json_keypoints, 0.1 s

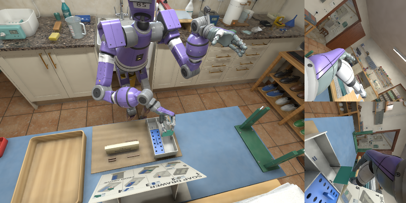R 602 -78 134, 73 -16 -67, 28 96 7, 10, tips 14 27 124, 16 61 126, 6 44 68, -10 38 60. L 563 140 565, 78 -63 3, -63 -78 2, 96, tips 15 12 123, 21 -106 124, 4 -106 125, -13 -107 122. Base. Camera 897 -399 863, -54 35 -77, 46 88 7
{"right": {"points": [514.6, -58.9, 214.3, 597.8, -92.9, 133.4, 606.3, -63.7, 135.6], "thumb": [14.3, 26.9, 124.4], "index": [15.9, 61.0, 125.9], "middle": [6.3, 43.7, 67.6], "ring": [-9.8, 37.7, 59.7]}, "left": {"points": [469.8, 215.0, 561.8, 526.6, 94.5, 566.2, 599.6, 184.7, 563.9], "thumb": [15.0, 12.0, 123.1], "index": [21.1, -105.7, 124.2], "middle": [4.0, -106.2, 125.3], "ring": [-12.6, -106.9, 121.5]}, "base": [0.0, 0.0, 0.000]}

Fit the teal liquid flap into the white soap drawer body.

{"right": {"points": [515.0, -59.5, 213.2, 599.6, -88.0, 132.3, 605.3, -68.9, 134.1], "thumb": [15.8, 37.7, 122.0], "index": [17.3, 50.4, 122.7], "middle": [6.3, 43.7, 67.4], "ring": [-9.8, 38.2, 59.4]}, "left": {"points": [469.8, 215.0, 561.8, 526.6, 94.5, 566.1, 599.6, 184.6, 563.9]}, "base": [-0.2, -0.1, 0.000]}
